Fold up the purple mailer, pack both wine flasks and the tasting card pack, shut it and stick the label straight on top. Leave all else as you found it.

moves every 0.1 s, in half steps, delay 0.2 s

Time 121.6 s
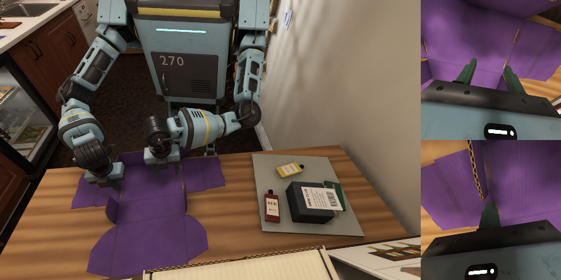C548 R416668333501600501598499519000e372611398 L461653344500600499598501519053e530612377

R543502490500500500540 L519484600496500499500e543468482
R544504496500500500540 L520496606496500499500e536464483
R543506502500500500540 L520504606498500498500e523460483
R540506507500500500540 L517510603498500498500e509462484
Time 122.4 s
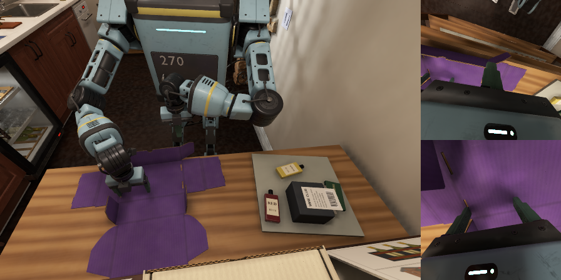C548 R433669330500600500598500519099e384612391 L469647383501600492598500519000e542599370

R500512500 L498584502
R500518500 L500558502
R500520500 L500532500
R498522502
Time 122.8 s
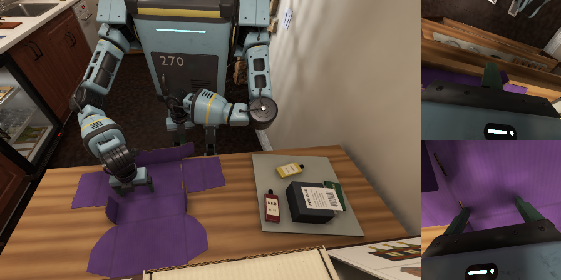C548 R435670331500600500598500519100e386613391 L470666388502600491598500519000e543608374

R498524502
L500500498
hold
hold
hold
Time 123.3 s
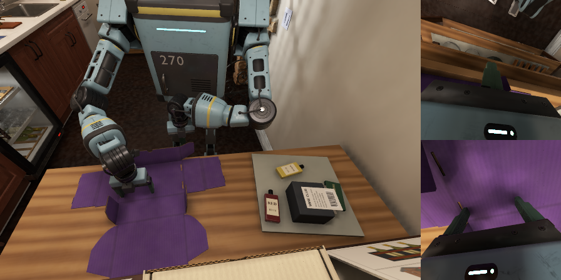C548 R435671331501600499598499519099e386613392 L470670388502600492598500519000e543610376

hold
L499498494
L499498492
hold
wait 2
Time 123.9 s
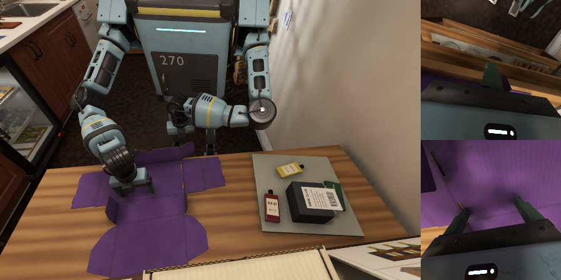C548 R435671331501600499598499519099e386613392 L470670388502600491598500519000e543610376

L514500489504500499500
L528500478508500500500e536486495
L543502468511500502500e554480496
L551502460511500502500
L550502450509500502500
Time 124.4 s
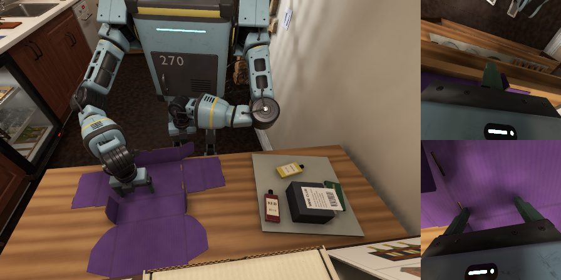C548 R435671331501600499598499519099e386613392 L473670386501600494598500519000e547609375

L542500439503500504500
L526500432500500508500
L509502429498500513500
L489502431498500511500
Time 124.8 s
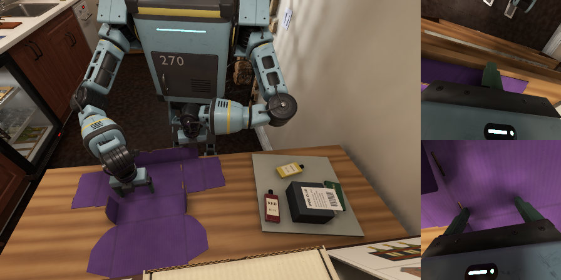C548 R435671331501600499598499519099e386613392 L483670376499600500598501519000e559605376

L471502434498500509500e480490490
L455500443
L443500456
L434502474
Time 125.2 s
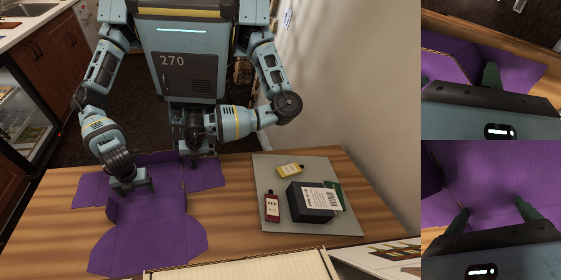C548 R435671330501600499598499519099e386613392 L481670361491600498598509519000e561603375

L431500491500500498500
L433500511500500492500
L439500524504500487500
L454502527504500487500
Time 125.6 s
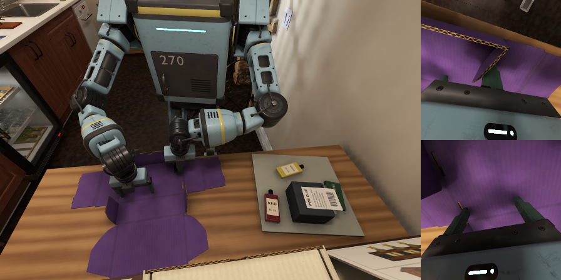C548 R435671330501600499598499519099e386613392 L468670355491600498598509519000e547603372

L472502522500500492500e459496498
L486500513
L498500502
L510500488501500504500
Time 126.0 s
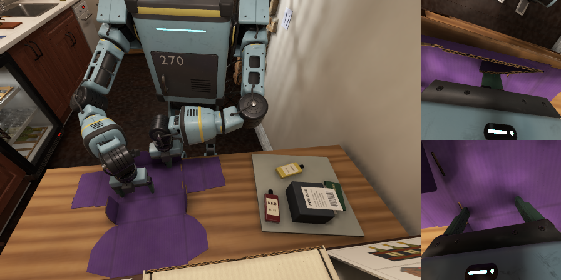C548 R435671330501600499598499519099e386613392 L457670361500600500598500519000e533603372

L524502475499500506500
L539502470500500510500
R498520502 L549502468498500513500
R497502505 L556502471498500511500
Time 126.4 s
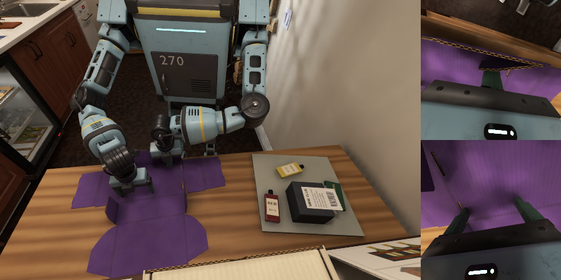C548 R435671330501600499598499519099e386613392 L459669359497600499598503519000e536603372

R491482506502502502460 L558502471
R476476504507500503460 L543498459502500491500
R462482501513500502460e488478492 L525494450505500481535
R453496501517500503460e490480492 L511496461507500484500
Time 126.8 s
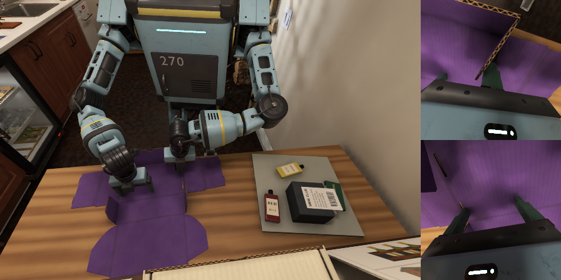C548 R434670331500600500598500518098e384613392 L471670352490600498598510519000e550603372

R451496499517500503466e492482491 L505498475509500494500
R456496502517500503500 L503498475513500502500
R458492502515500503500 L503494471515500503500
R464496503513500502500 L502496477515500503500
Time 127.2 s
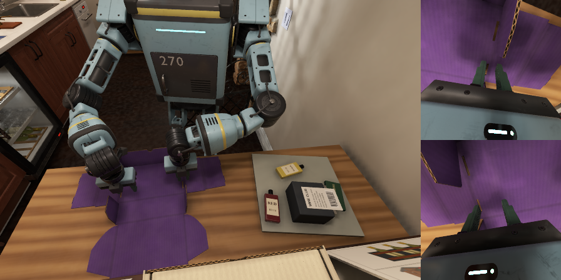C548 R425667331498599511598500519040e382609390 L475668344500600503598500519029e545600370

R474498501508500500500 L501498484511500502500
R488500500 L500500492
R496502501 L500502498502500500500
hold
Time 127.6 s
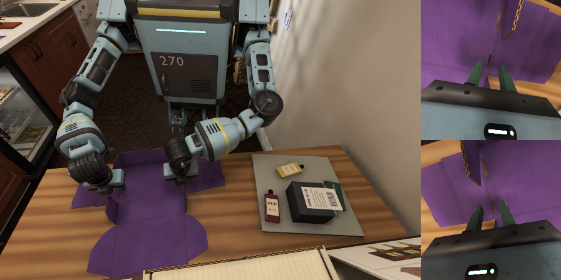C548 R417665331497598520598500519035e381607389 L475667339497599513598500519035e542599370

hold
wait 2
R500502502 L502504502
L503506504e504496499
R500502502
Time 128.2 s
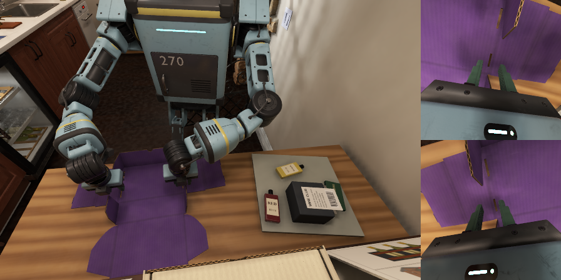C548 R417666331496598520598500519035e381606389 L475667338497599514598500519035e542599370

hold
hold
hold
R502500498504500501500 L502502489502500502500
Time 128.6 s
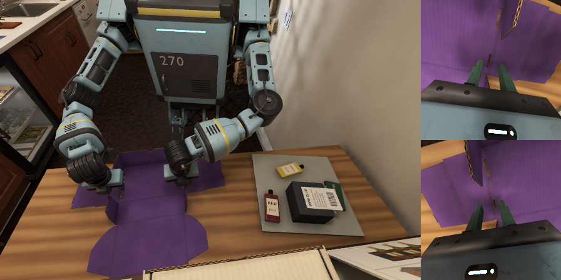C548 R417666331496598520598500519035e381607389 L476667339497599514598500519035e542598369

R501500494506500501500 L504502477506500501500
R504500489506502501500 L506502464508500500500
R504500487509502502500 L506502454508500500500
R503500485511500502500 L507502452511500502500
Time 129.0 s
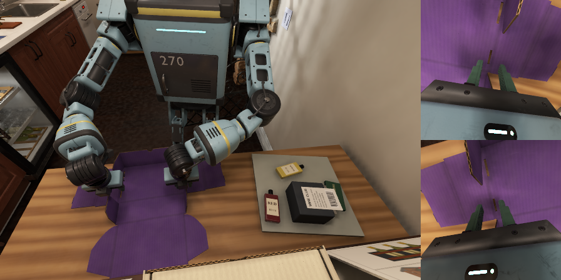C548 R417666331496597523598500519035e383606388 L476668335497599517598500519035e540598369

R503500485511500502500 L508502454511500502500
R504498489508500500500 L507502462508500500500
R503498493504500501500 L505500473504500501465
hold
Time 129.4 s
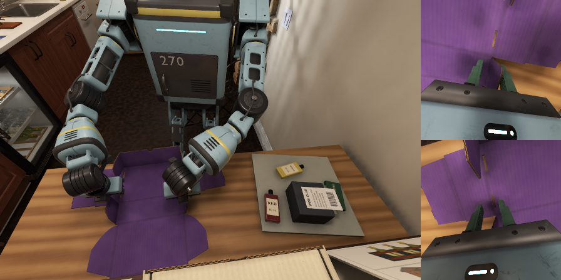C548 R418665327495595531598500518035e391603383 L478668325496597524598500519035e530597369

L501502496500500500500
hold
hold
hold
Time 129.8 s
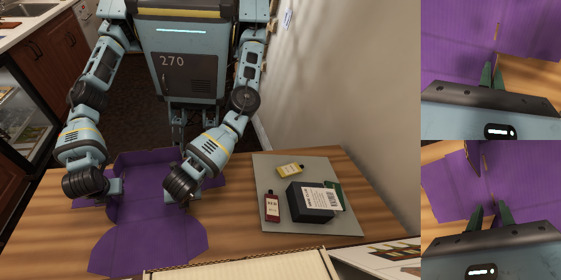C548 R418665327494595532598500518035e394601382 L478668322495597526598500519003e524596369

L500500500498500498500
L500498502489500498500
L499496504477500496500
L499492506466500494500
L500492508460500491500e564488494
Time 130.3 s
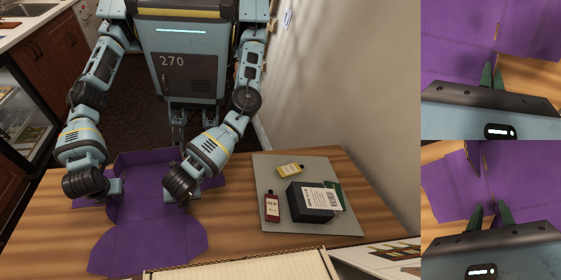C548 R418665327494595532598500518035e394601382 L478667322496597522598500519002e527596369

L498490511456500492500
L498490511451502491500
L498492513450502491500
L498492513450500491500
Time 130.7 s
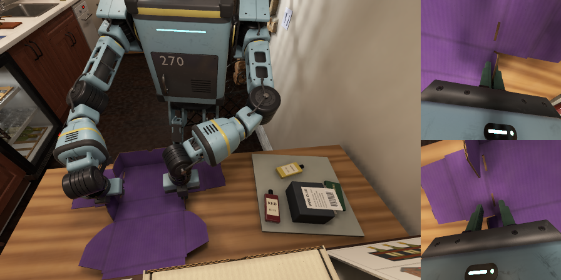C548 R418665327494595532598500518035e394601382 L478665324502600494598500519002e540594368

L496494513451500491500
L494496513453500490500
L494496513460500493500e488506502
R500500500502500500465 L496496509469500496500
